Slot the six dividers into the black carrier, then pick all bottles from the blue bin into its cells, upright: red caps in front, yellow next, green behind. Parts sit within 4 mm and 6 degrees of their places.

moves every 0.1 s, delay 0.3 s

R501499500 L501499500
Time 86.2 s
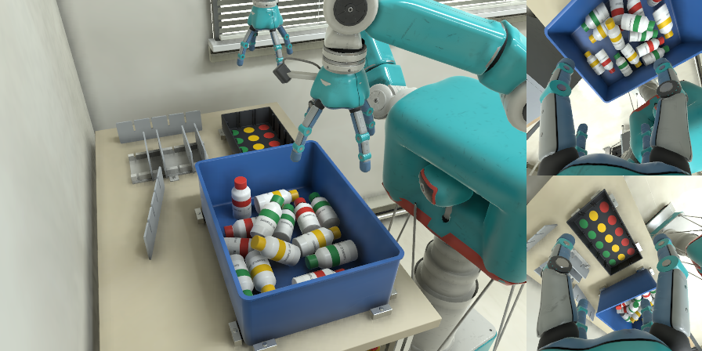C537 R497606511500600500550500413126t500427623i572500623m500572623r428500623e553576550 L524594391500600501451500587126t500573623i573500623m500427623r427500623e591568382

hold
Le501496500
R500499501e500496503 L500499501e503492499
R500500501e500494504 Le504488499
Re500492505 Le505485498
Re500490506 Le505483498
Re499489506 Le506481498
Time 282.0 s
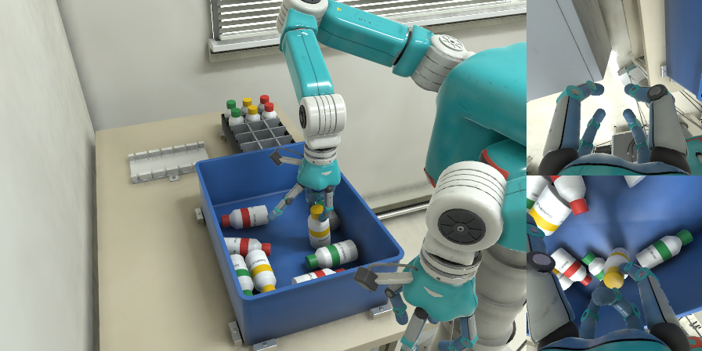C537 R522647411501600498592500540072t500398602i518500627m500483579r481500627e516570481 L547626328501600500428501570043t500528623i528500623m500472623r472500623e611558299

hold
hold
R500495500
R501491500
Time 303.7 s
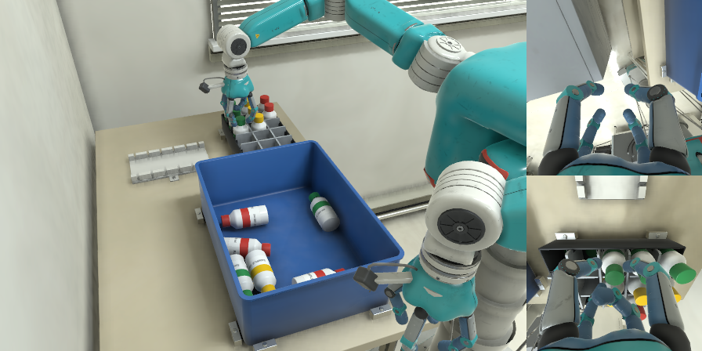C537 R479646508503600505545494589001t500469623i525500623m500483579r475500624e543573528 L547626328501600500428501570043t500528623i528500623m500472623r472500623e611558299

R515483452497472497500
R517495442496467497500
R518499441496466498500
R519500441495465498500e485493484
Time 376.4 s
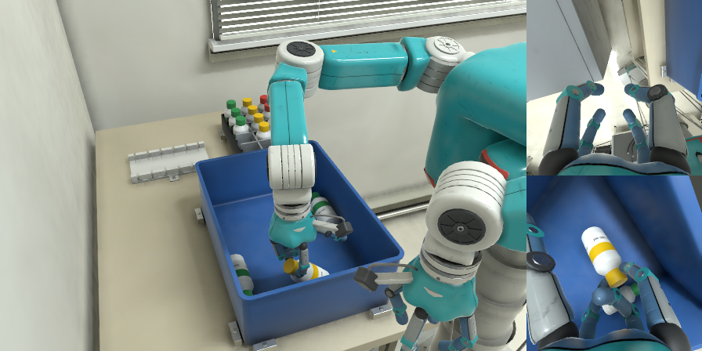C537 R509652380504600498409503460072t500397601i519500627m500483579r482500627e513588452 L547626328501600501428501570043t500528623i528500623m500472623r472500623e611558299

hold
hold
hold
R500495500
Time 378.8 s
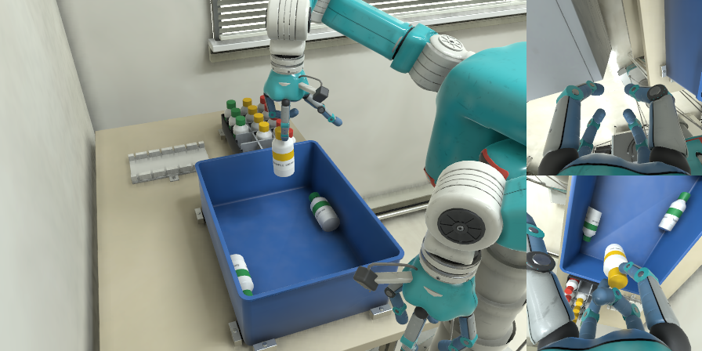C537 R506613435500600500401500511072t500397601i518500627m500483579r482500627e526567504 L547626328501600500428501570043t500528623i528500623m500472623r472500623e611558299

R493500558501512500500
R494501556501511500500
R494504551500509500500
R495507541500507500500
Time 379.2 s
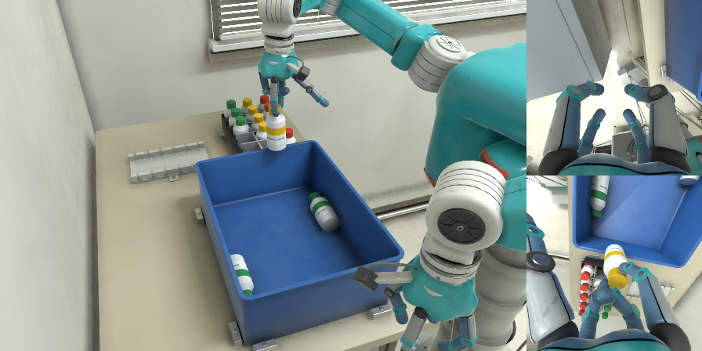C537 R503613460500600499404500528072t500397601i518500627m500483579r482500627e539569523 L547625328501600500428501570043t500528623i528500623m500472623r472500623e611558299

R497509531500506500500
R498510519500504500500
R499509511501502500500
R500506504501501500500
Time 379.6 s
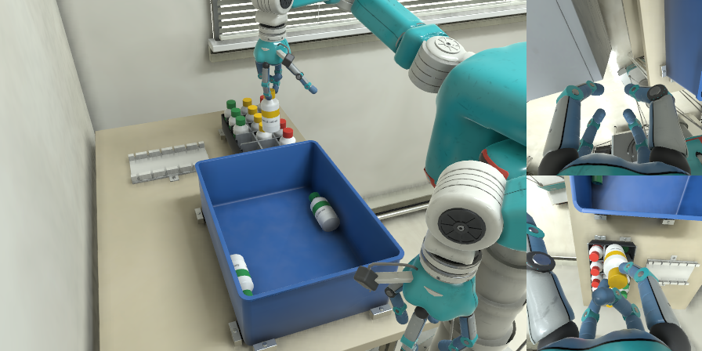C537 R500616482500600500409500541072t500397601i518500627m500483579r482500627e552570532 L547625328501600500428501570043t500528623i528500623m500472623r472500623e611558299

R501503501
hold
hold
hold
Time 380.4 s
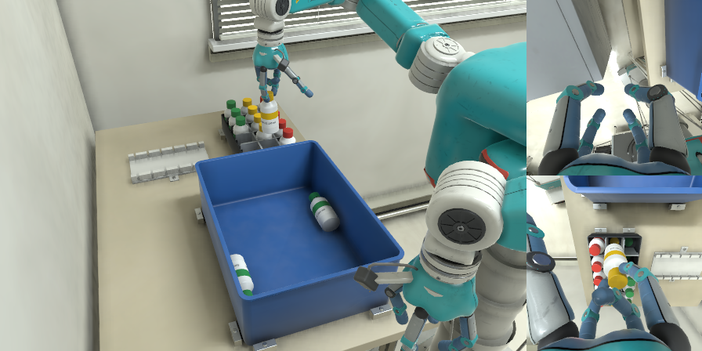C537 R499620488500600500411500545072t500397601i518500627m500483579r482500627e555570534 L547625328501600500428501570043t500528623i528500623m500472623r472500623e611558299

R501514501
R501512501
R501510500
R501508500
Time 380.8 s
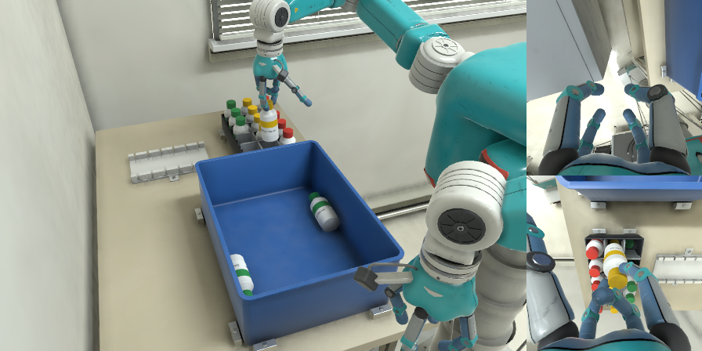C537 R499627488500600500411500545072t500397601i518500627m500483579r482500627e555570534 L547625328501600500428501570043t500528623i528500623m500472623r472500623e611558299

R501504500
R501501500499500500500
hold
hold
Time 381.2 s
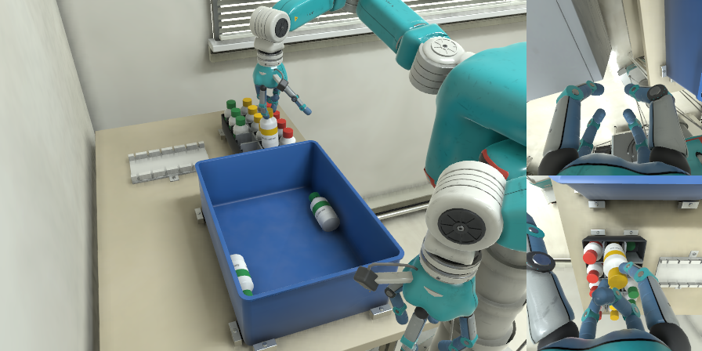C537 R499632488500600500411500545072t500397601i518500627m500483579r482500627e554571534 L547625328501600500428501570043t500528623i528500623m500472623r472500623e611558299

R500499501
R500501501
hold
R501499500
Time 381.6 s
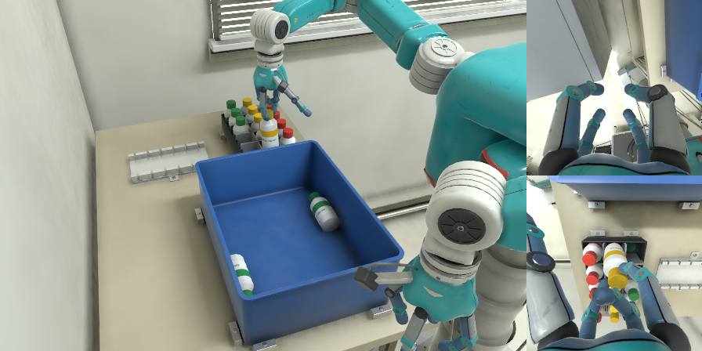C537 R499633488500600500411500545072t500397601i518500627m500483579r482500627e555571534 L547625328501600500428501570043t500528623i528500623m500472623r472500623e611558299

hold
hold
R501500500
R501501500
R501501500
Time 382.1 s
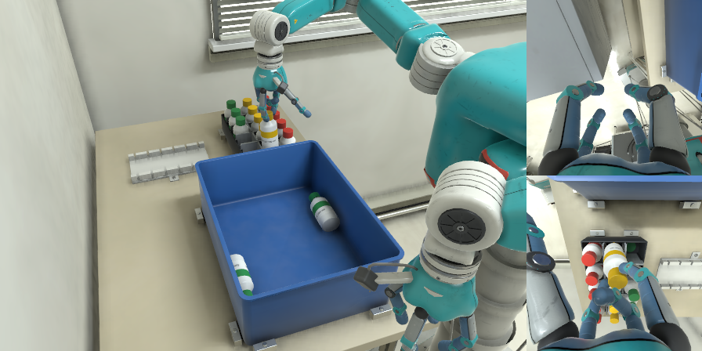C537 R499634488500600500411500545072t500397601i518500627m500483579r482500627e555571534 L547625328501600500428501570043t500528623i528500623m500472623r472500623e611558299

hold
hold
hold
R502508500501500503500
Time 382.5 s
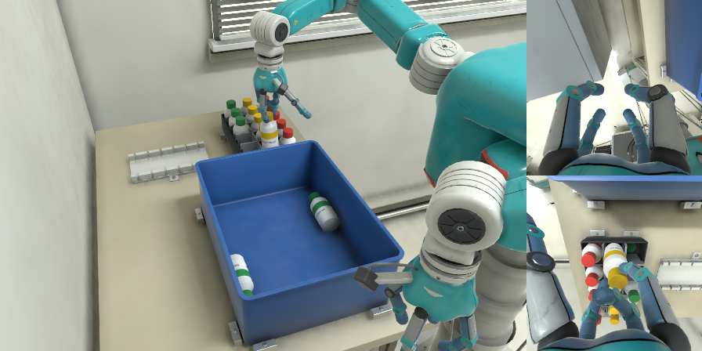C537 R499635488500600500411500545072t500397601i518500627m500483579r482500627e554571534 L547626328501600500428501570043t500528623i528500623m500472623r472500623e611558299

R504518500501500505500
R506525500501500506500
R505526500501500506500
R503523500
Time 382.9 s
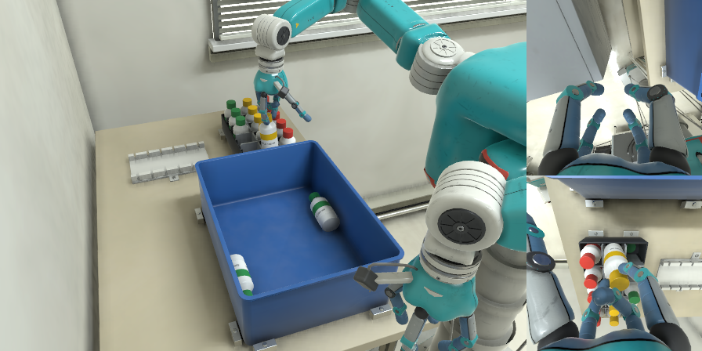C537 R500638488497600501411497545072t500397601i515500626m500483579r485500626e555571534 L547625328501600500428501570043t500528623i528500623m500472623r472500623e611558299

R502518500
R502515501500500500500
Rr498500502
hold
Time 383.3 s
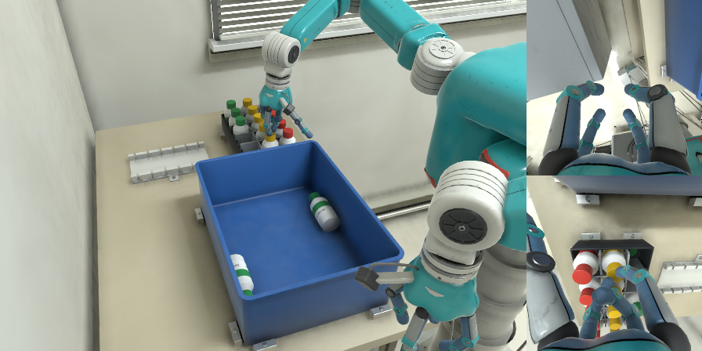C537 R501646487490599501411490545072t500397601i511500624m500483579r491500623e555571535 L548625328501600501428500570043t500528623i528500623m500472623r472500623e611558299

Rr495500503
R502510502
R501501502
R501491501
R500486500r495500503
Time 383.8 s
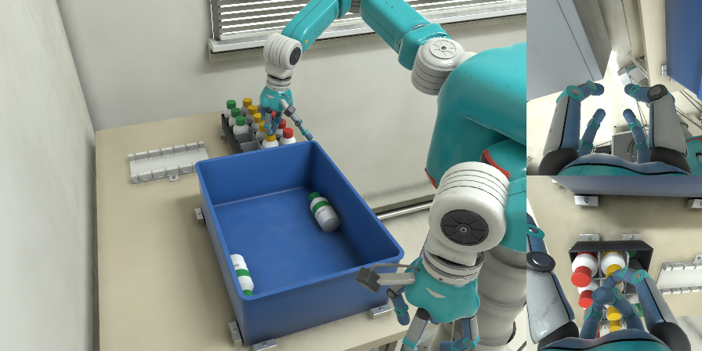C537 R501647487489599501411490545072t500397601i506500621m500483579r496500621e555571535 L548626328501600501428500570043t500528623i528500623m500472623r472500623e611558299

R500485499
R500489500
Rr499500500
hold
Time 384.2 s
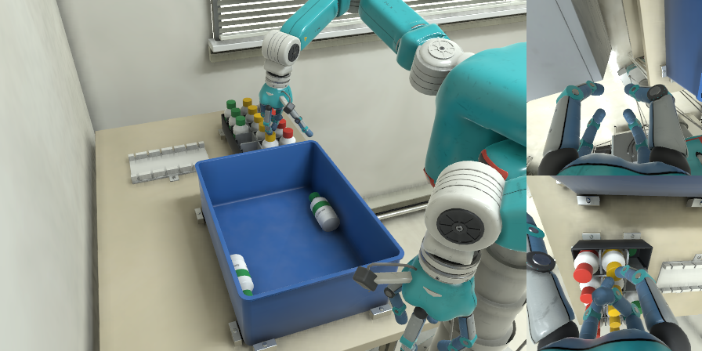C537 R501644487491600501411491545072t500397601i511500625m500483579r490500624e556571535 L547626328501600500428501570043t500528623i528500623m500472623r472500623e611558299

R501498500
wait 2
Rt500503503i505500500r495500500
Rt500499500
Ri505500500r495500500
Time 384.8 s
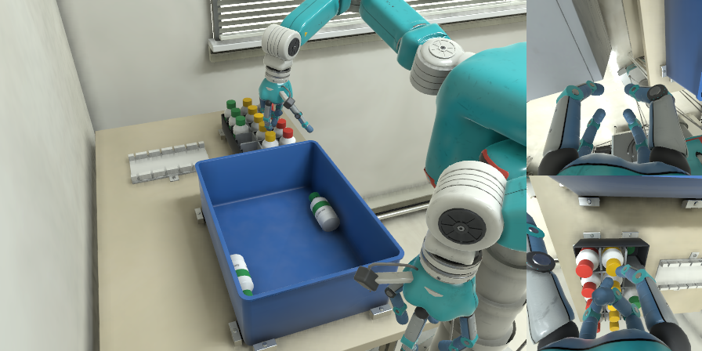C537 R501641487491600502411491545072t500397601i512500625m500483579r489500624e556570535 L547625328501600500428501570043t500528623i528500623m500472623r472500623e611558299

Rt500498498i505500500r495500500
Rt500500499i505500500r495500500
Ri505500500r495500500
Rt500500499i505500499r495500499
Rt500496496i505500499r495500499
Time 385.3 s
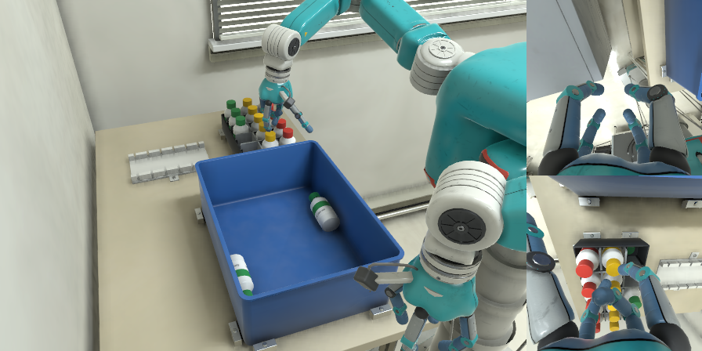C537 R501641487491600502411491545072t500397602i517500625m500483579r484500624e556570535 L547625328501600500428501570043t500528623i528500623m500472623r472500623e611558299

Rt500496497i505500499r495500500
Rt500496497i503500499r496500500
Rt500498497
Rt500499499
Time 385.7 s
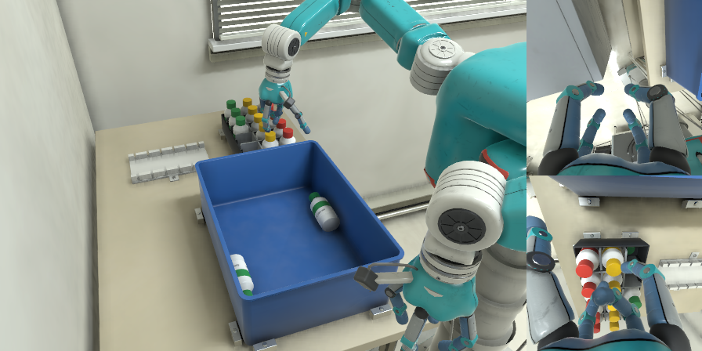C537 R501641487491600502411491545067t500403607i522500624m500483579r479500623e556570535 L547625328501600500428501570043t500528623i528500623m500472623r472500623e611558299

R501497500t500499499
R501488500t500498498
R501476500e503502502
R501463498t500501500
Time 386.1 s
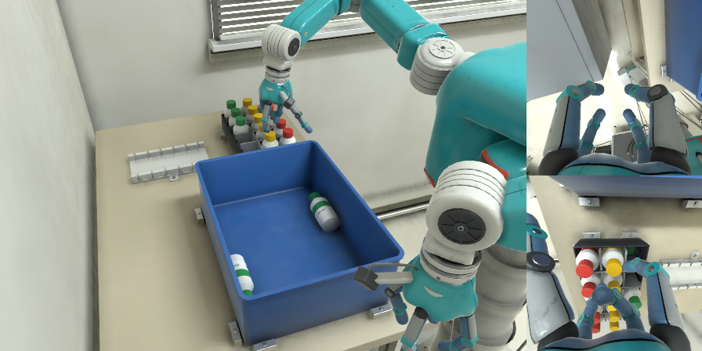C537 R501641487491600502411491545071t500399603i525500623m500483579r475500623e556570535 L547625328501600500428501570043t500528623i528500623m500472623r472500623e611558299

R501455493500497501500t500501500
R504465476501491502500t500499500
R507480457500485504500t500496497
R507491447500482505500
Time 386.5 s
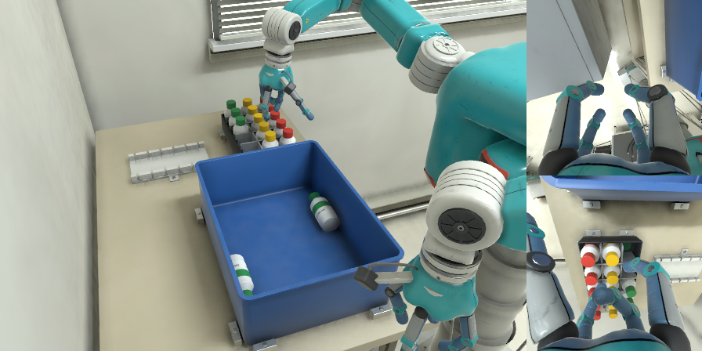C537 R501630486490600501411491544070t500400604i525500623m500483579r475500623e558571536 L547625328501600500428501570043t500528623i528500623m500472623r472500623e611558299

R507496445500481506500t500499499
R508499444500481506500t500500499
R509500445501481506500
R508499445501481506500e466497465
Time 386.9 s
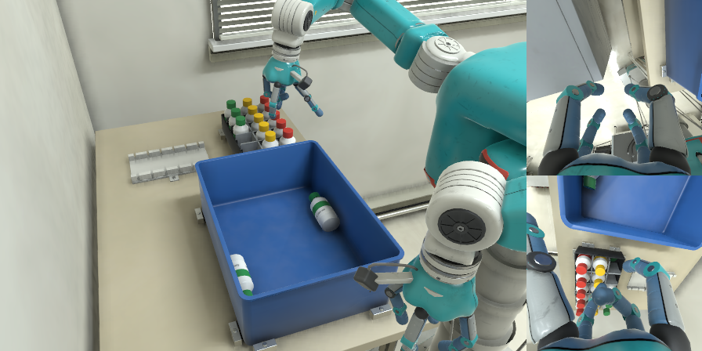C537 R503622467484599499404485523071t500398603i525500623m500483579r475500623e550570531 L547626328501600500428501570043t500528623i528500623m500472623r472500623e611558299

R508499445501481507500t500496497
R508503447502482507500t500496497
R507509452502484506500t500496496
R504518470501490504500
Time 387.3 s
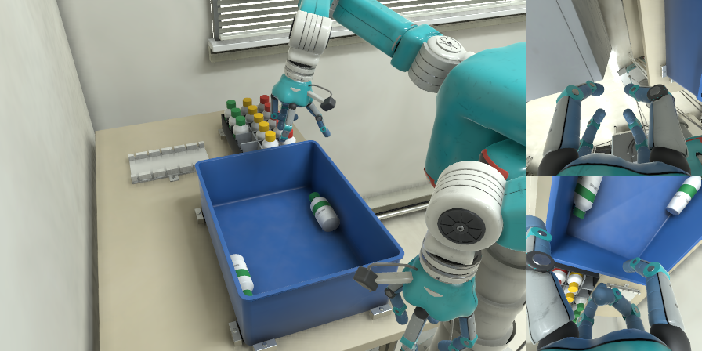C537 R505622443476597495403476495066t500403607i525500623m500483579r475500623e535570519 L547626328501600500428501570043t500528623i528500623m500472623r472500623e611558299

R502524489500496501500t500499499
R502520500t500499499
R501510501
R501504500t500501501
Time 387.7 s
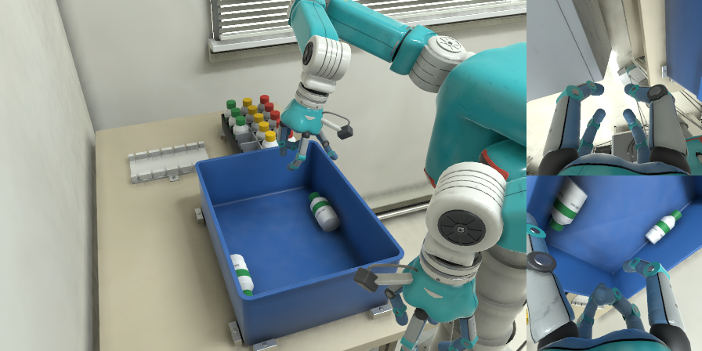C537 R507628426470595493408469476072t500398602i525500623m500483579r475500623e524571503 L547626328501600501428501570043t500528623i528500623m500472623r472500623e611558299

Rt500501501
R501500501
Rt500499499
hold
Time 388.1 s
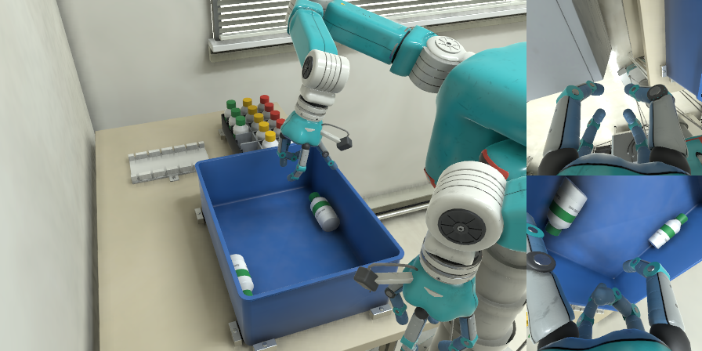C537 R508633426471595492408470476072t500398602i525500623m500483579r475500623e522573502 L547626328501600500428501570043t500528623i528500623m500472623r472500623e611558299

Rt500499499
R501500501t500502502
R501511501
R501524501
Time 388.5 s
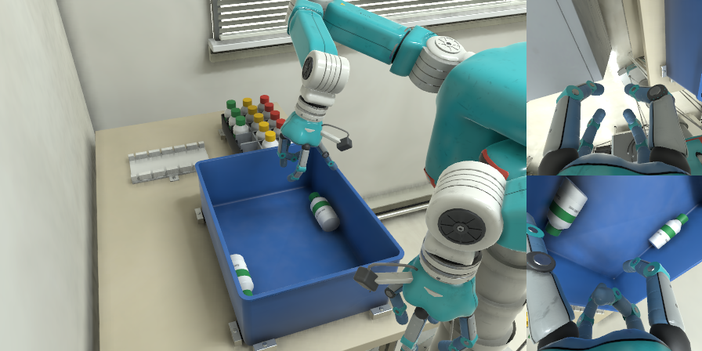C537 R508633426471595492408470476072t500397602i525500623m500483579r475500623e522574502 L547626328501600500428501570043t500528623i528500623m500472623r472500623e611558299

R501535501t500500499e495512497
R501540501t500499499
R501539501
R501534500
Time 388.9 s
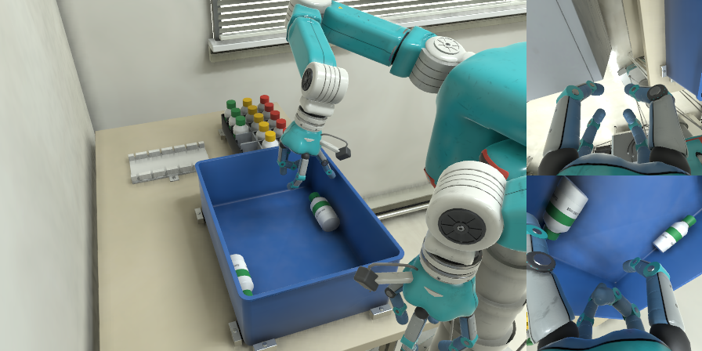C537 R508641426471595492408470476070t500399604i525500623m500483579r475500623e522576502 L547626328501600500428501570043t500528623i528500623m500472623r472500623e611558299

R500526500
R499519500
R494509499
R488502497
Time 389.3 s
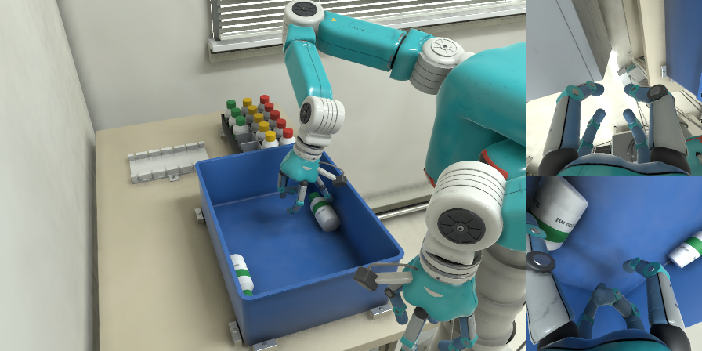C537 R508657426471595493408470475071t500398603i525500623m500483579r475500623e519583500 L547626328501600500428501570043t500528623i528500623m500472623r472500623e611558299

R483501495
R482501495499500502500
R483502495
R483502496
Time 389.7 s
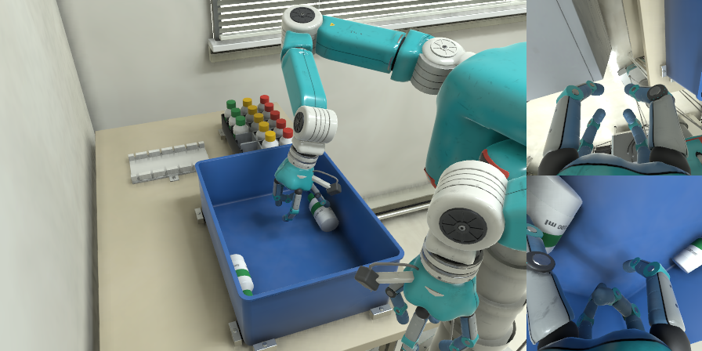C537 R504660425472596493407471475074t500396600i525500623m500483579r475500623e518586498 L547625328501600500428501570043t500528623i528500623m500472623r472500623e611558299

R485498496
R489493497499501502500
R497485501498506499500
R503479506497513495500
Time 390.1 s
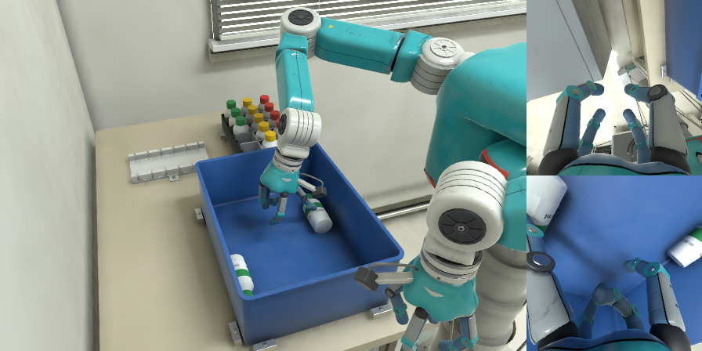C537 R497661423472596492407471476073t500397601i525500623m500483579r475500623e517587496 L547626328501600500428501570043t500528623i528500623m500472623r472500623e611558299

R508484510496521490500
R511493513496528486500e504494507
R512498514497530485500
R512498514499530485500
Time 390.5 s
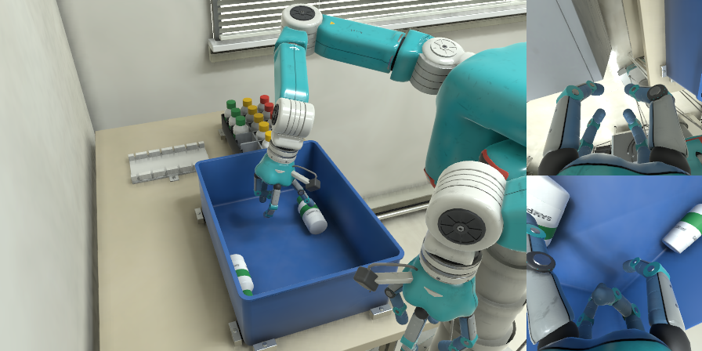C537 R496655424476597493404475489071t500398603i525500623m500483579r475500623e518585497 L547625328501600500428501570043t500528623i528500623m500472623r472500623e611558299

R513498515500531485500
R512498514502531486500
R512499514504531486500
R512499514505530486500
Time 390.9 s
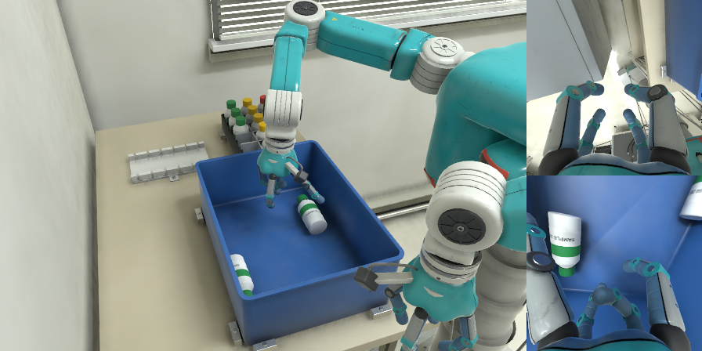C537 R502654430496600496406497534071t500398603i525500623m500483579r475500623e519583501 L547626328501600500428501570043t500528623i528500623m500472623r472500623e611558299

R512499515506530486500
R512499514507530487500
R512499513509528488500e502497503
R510499512509524489500
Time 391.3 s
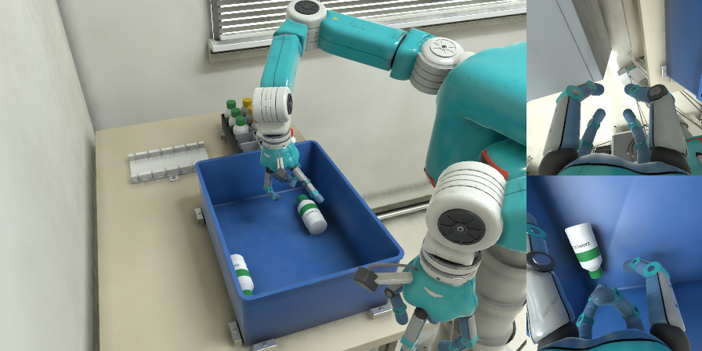C537 R507654436515599499432511572071t500398603i525500623m500483579r475500623e521583503 L547626328501600500428501570043t500528623i528500623m500472623r472500623e611558299

R507498508506517492500
R505499505504510496500
R503499503502505498500
R502499501501502499500
